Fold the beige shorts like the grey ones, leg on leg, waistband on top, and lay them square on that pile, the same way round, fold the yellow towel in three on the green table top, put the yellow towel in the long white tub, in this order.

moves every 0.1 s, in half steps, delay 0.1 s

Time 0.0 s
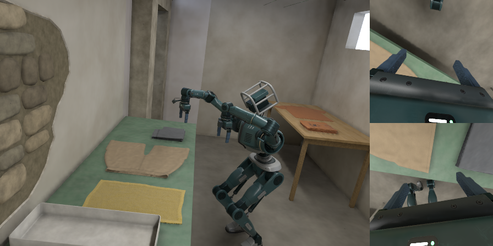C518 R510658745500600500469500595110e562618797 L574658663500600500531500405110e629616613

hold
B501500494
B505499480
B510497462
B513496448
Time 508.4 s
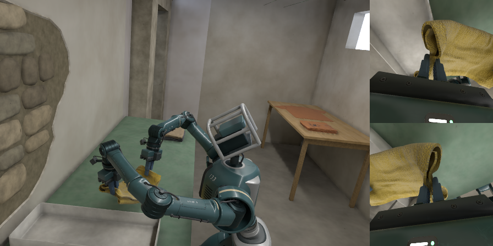C518 R462669546488598482556521580008e508617622 L432669503509599514556484581010e480637447

B510513501
R502498501 L502498501 B504506500
hold
hold
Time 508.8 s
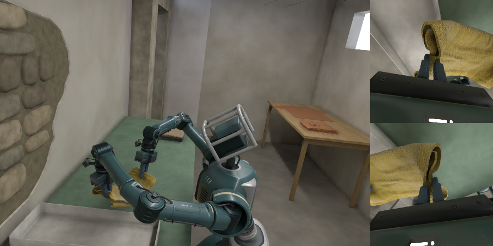C518 R458669541489598483556521580008e502617616 L428669499509599514556484581010e474637441

hold
hold
hold
hold
R502500489500506500500 L493500496500506500500
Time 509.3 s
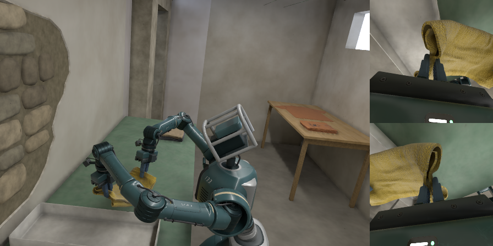C518 R458669542488598482556521580008e503617616 L428669499509599513556484581010e474637441

R503500479498512499500 L487500490499512502500
R504500470498516499500 L482500487499516502500
R503500467499518497500 L480500486501518503500
R505500464499520497500 L479500485500520504500
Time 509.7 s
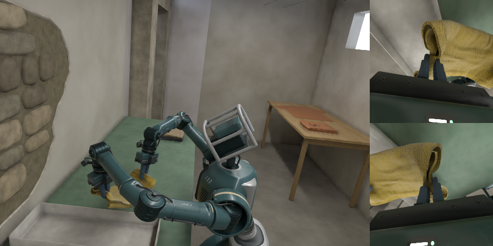C518 R458669537487598483563521575008e502616613 L425668497509599513563485576010e474637442

R505500461498520499500 L479500485500522504500
R504500458498522499500 L477498484498522503500
R505500456498524499500 L477500484498522503500
R504500454498524499500 L477500484500524504500
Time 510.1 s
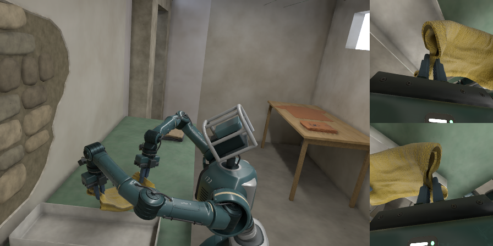C518 R459669528486598484573521565008e499613606 L420668494508599511574487566010e473637445

R505500452498524499500e497480454 L478500487500526504500
R504500451497526498500e499480451 L479500488500526504500
R504500451497528498500 L483500490500526504500
R505502449497528498500 L482500491500528504500
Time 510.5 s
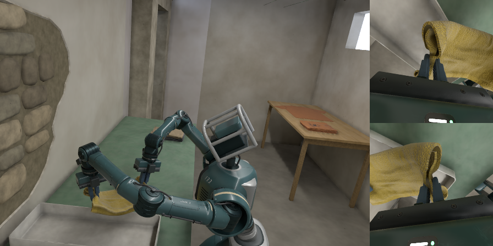C518 R460669518484598485584521550008e498609596 L416669491507599510585489551010e473637448

R505504449498526499500 L482502491500528504500
R504504451498526499500 L484504492501526505500
R502504450497526498500 L485504493501526505500
R501506452496526500500 L487504495502526504500
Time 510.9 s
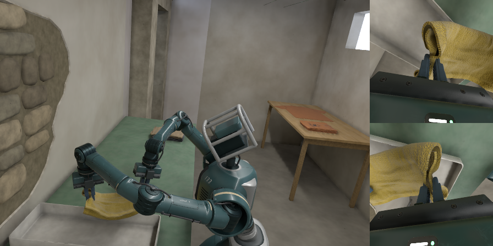C518 R461670507483598488592521532008e498607585 L412669489505599509594492534010e472637450

R502508454496526500500 L489506496502526504500
R501508456498524499500 L490508497501526505500
R500508458498524499500 L491510499500524504500
R499512462498524499500 L491514499500522504500
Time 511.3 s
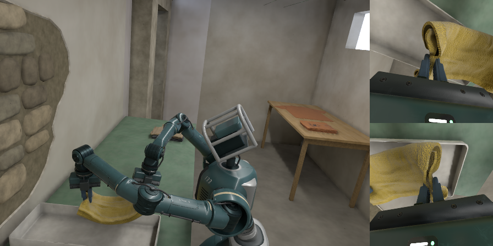C518 R461672497481598489597520515008e498607574 L410671488504599509599495516010e472638451

R498518464498522499500 L492518502500522504500
R499522467500520500500 L495520501500520504500
R499524471499518502500 L496522502500518504500
R498522476499516502500 L496522502500516504500
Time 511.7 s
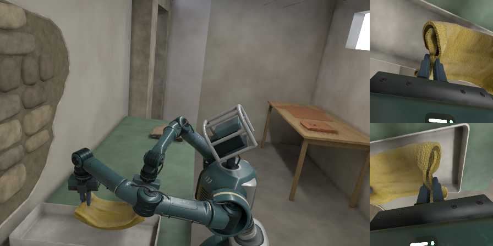C518 R460675490480598492598521500008e498608565 L408675489502600509600498502010e471639451

R499520478498514499500e504504470 L496520502500514504500
R498512487 L499512502
L500504500
hold
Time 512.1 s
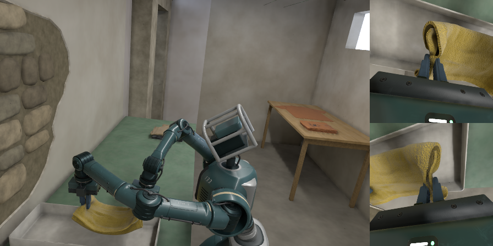C518 R460679486479597493598520493008e498610559 L408678489501600508600500494010e471641449

R502500501500502500500
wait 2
R500498500
hold
R500506500 L500506500
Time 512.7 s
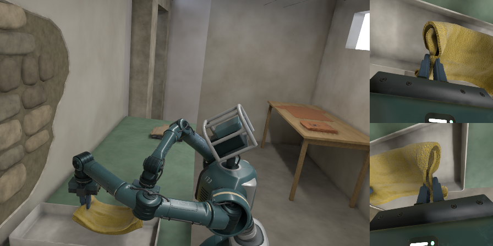C518 R460679486479597493598521492008e498609559 L408678489501600508600500495010e471641449

R501516498 L498516499
R501526498 L498526499500502500500
R501534498499500497500 L499532497
R501538498 L499538497
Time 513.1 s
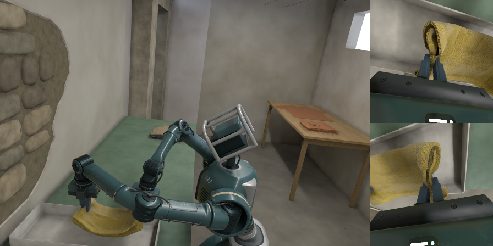C518 R460683486479598493598520493008e498610558 L407682489501600509600500494010e471643448

R501540498499500497500 L497544498
R503544499 L497544498
R503546499499502497500 L498546499
R503548499 L497548501
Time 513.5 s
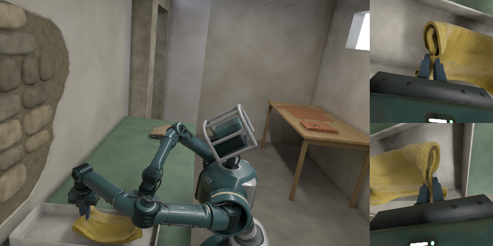C518 R460692486481598492598519493008e495614557 L407691489501600509600500494010e471647447

R503548499500500496500 L496548500
R504546500 L496546500499502502500
R503544499499502497500e483530497 L496544500
R504542500500502496500e482532499 L497542501
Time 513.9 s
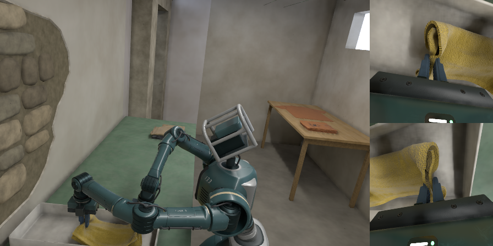C518 R461702486483598493598517494008e493618556 L406701489501600508600500494010e470652446

R504538500e482532499 L495540501499502502500
R505534499502500497500e483532501 L495534501
R507530500e484532504 L495530501
R505520499 L496520500499500502500
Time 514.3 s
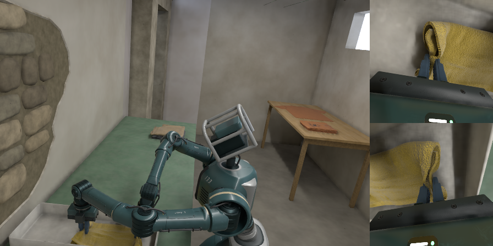C518 R461710485484599494599515494008e489625555 L406710489501600508600500494010e470656446

hold
R504504500
hold
hold
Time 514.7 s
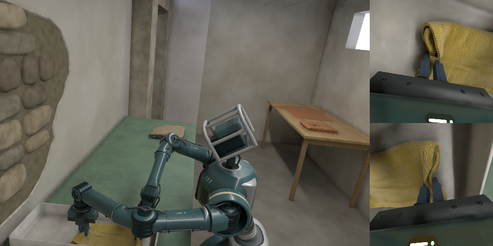C518 R462712485484598494599516494008e488628556 L406711489501600507600500494010e470658447

hold
R507502500501500494510 L494500499
R510502499501500491509 L489500498499500502510
R510502499499500490500 L487500499
R507498500500500493508 L490498501499500502511
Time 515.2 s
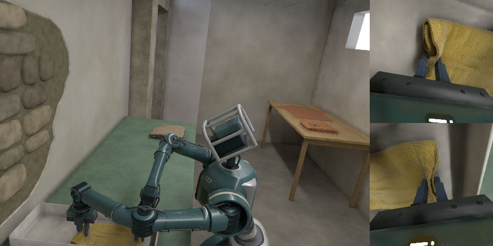C518 R463712485487599494599512494017e488628555 L404711489500600507600500494020e470658447

R509498501500500493500 L490498501500500504500
R509498501499500495512 L491498499501498503510
R506498501499500495500 L491500499501498503500
R507498500500498496508 L492500502499500502510
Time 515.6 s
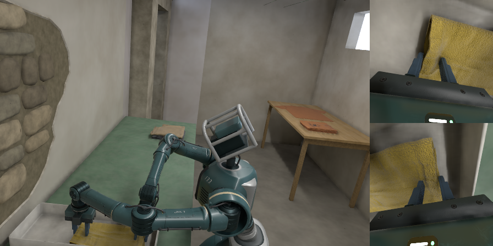C518 R465712485492599493599508494033e487629557 L402711489498600507600502495039e470657449

R507498500501500494500 L493500500499500502500
R507500500501500494500 L493498500
R505500499
L497500501
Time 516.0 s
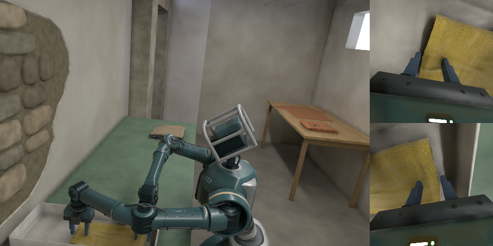C518 R466712485496600494600504494041e486630557 L401711489497600507600503495048e469657451

hold
L500500500
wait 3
R502500501
hold
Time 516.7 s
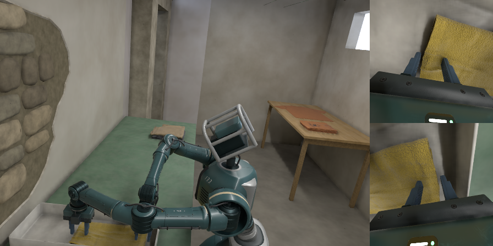C518 R466712485496600494600504494041e487630557 L401711489497600507600503495048e469657451

hold
hold
R500486500 L500486500
R497472501 L500472500
R497462501 L500462500
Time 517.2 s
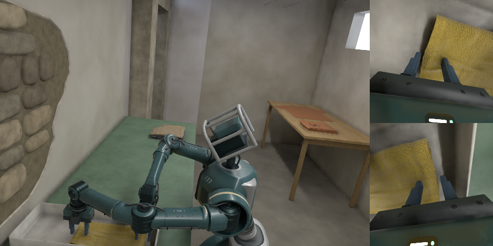C518 R467711485496600494600504494041e487630557 L400710489497600507600503495048e469657451

R497460501 L502458501
R500456500 L502456501
R499454502500500500504 L503454499500500500503
R501452503 L503452499
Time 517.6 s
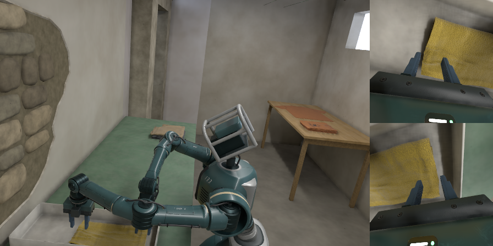C518 R466702485496600494600504494041e488626558 L401701489497600507600503495048e469652452

R501450505500500500511 L504452498500500500508
R503448518 L509450493
R504448535500500500513 L512448488500500500508
R510448550 L515450486
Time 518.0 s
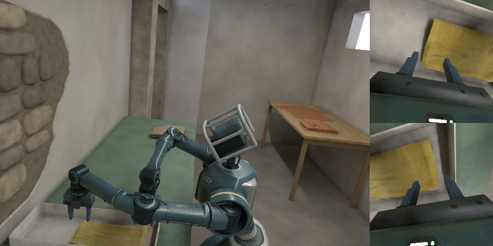C518 R466691487496600494600504494056e490621561 L402691488497600507600503495059e470647451

R512450561500500500512 L519452484500500500510
R512456566501498498500e516466563 L525456478498494499500
R512460566504494498510 L533460473498488499511
R513462571504492498500 L543464467497482498500
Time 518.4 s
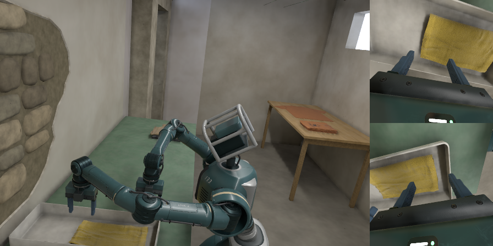C518 R469680499496600493600504495077e492614574 L406680484497600506600503496077e472643446

R515464576504492498510 L553464462497480498510
R515466584505492499500 L562466458498480496500
R517468585507490497511 L569468455498480496510
R519472586507490497500 L571472459495480497500e544474435
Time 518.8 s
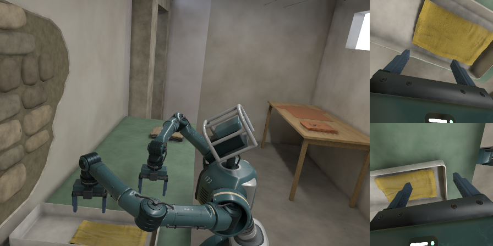C518 R472673516497600496600503501096e496610589 L417673476497600504599502510096e477640433

R517476585504490498505 L572476466495480497505e546464443
R519480581504490498500 L569480474498480496500e540474452
R516484578504490498500 L565482481499480497500e539480458
R516486575503490499500 L562484486499480497500e538480464
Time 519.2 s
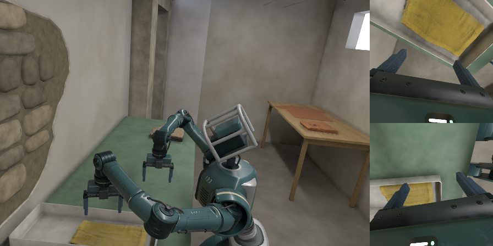C518 R476667534499600499600501508109e502610605 L432667469499600500597501525110e486634420

R515486572500490500500 L560486489499480497500e536484468
R514486569500492500500 L558488488501480498500
R513488564503492499500e535510551 L556490489500480500500
R513492559503490499500e535512547 L552492491500482500500
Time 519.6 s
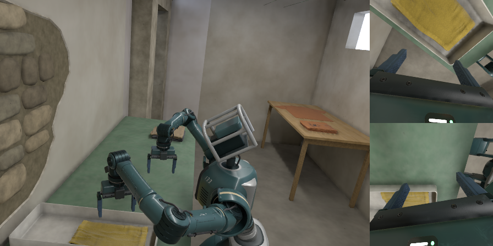C518 R480664549500600499599501516109e509613619 L445664466499600500592501539110e494631412

R514494558500492500500e533516546 L551492493500484500500
R512494554500492500500 L548494494501484498500
R510494550500492500500 L543494495501486498500
R509498543501494498500 L537496497501488498500
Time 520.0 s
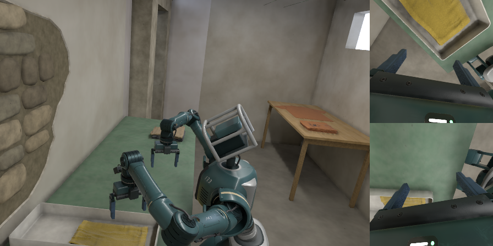C518 R483662562500600499598501522109e516616629 L456663464499600500586501551110e499632407

R508498537501496498500 L532498498500490500500
R505498522 L520500498500494500500
R502500508502498501500
hold
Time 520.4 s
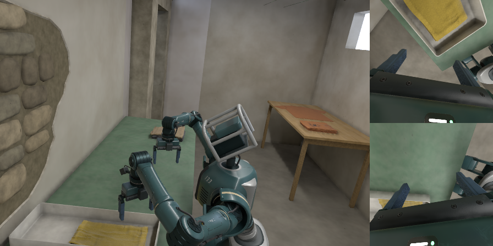C518 R485662569500600499597500525109e521619634 L463662463499600501582500557110e503632404

hold
hold
L500500500
hold
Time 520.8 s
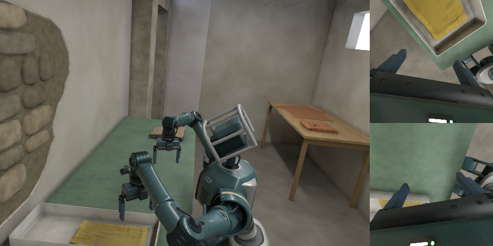C518 R485662570500600500597500526109e521619634 L463662463499600501582500557110e503632404

hold
hold
hold
hold
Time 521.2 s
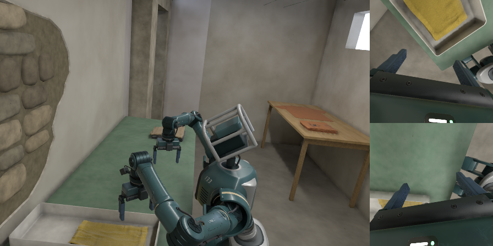C518 R485662569500600500597500526109e521619634 L463662463499600501582500557110e503632404

hold
hold
hold
hold
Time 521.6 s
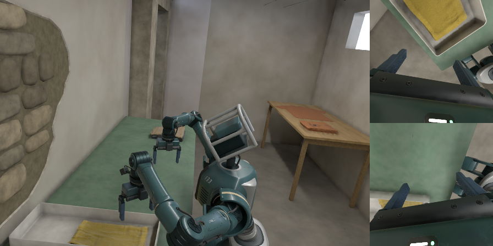C518 R485662569500600500597500526109e521619634 L463662463499600501582500557110e503632404

done
